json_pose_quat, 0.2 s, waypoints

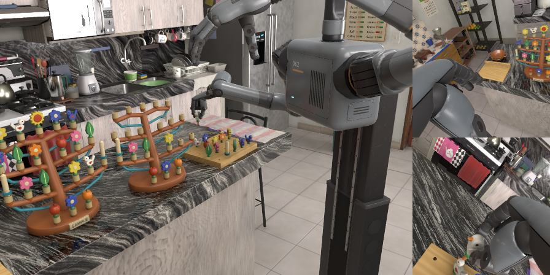R 255 -683 212, 10 -10 -99, 50 -86 14, 3, tips 16 33 124, 25 61 125, 6 44 67, -13 41 60. L 532 277 640, -3 -34 -94, -96 26 -7, 96, tips 17 13 122, 29 -106 123, 6 -107 125, -18 -107 121. Base. Camera 837 969 743, -33 -88 -35, -93 36 -3
{"right": {"position": [0.255, -0.683, 0.212], "rotation": [0.061, 0.963, 0.261, 0.038], "gripper": 0.003, "thumb": [0.016, 0.033, 0.124], "index": [0.025, 0.061, 0.125], "middle": [0.006, 0.044, 0.067], "ring": [-0.013, 0.041, 0.060]}, "left": {"position": [0.532, 0.277, 0.640], "rotation": [0.115, 0.595, -0.785, 0.130], "gripper": 0.096, "thumb": [0.017, 0.013, 0.122], "index": [0.029, -0.106, 0.123], "middle": [0.006, -0.107, 0.125], "ring": [-0.018, -0.107, 0.121]}, "base": [0.000, 0.000, 0.000]}

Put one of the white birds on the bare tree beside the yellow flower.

{"right": {"position": [0.269, -0.634, 0.220], "rotation": [0.063, 0.975, 0.210, 0.034], "gripper": 0.000, "thumb": [0.018, 0.038, 0.123], "index": [0.025, 0.056, 0.124]}, "left": {"position": [0.531, 0.278, 0.641]}, "base": [0.000, 0.000, -0.001]}
